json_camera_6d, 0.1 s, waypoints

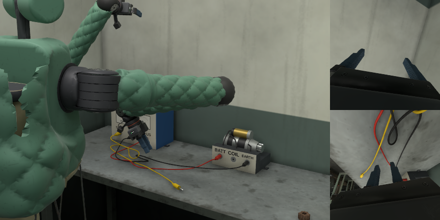R -76 175 2201, 48 87 13, 25 -27 93, 30. L -170 -437 2227, 32 6 94, -94 -10 33, 110. Base. Camera 867, 0 -96 -28
{"right": {"position": [-0.076, 0.175, 2.201], "rotation": [-0.841, 0.415, 0.347, 0.249, -0.273, 0.929], "gripper": 0.030}, "left": {"position": [-0.170, -0.437, 2.227], "rotation": [-0.112, 0.993, -0.024, -0.939, -0.098, 0.328], "gripper": 0.110}, "base": [0.000, 0.000, 0.000]}

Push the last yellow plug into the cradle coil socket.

{"right": {"position": [-0.044, 0.194, 2.147], "rotation": [-0.775, 0.370, 0.513, 0.453, -0.242, 0.858], "gripper": 0.030}, "left": {"position": [-0.171, -0.437, 2.227], "rotation": [-0.112, 0.993, -0.024, -0.940, -0.098, 0.328], "gripper": 0.110}, "base": [0.000, 0.000, 0.000]}
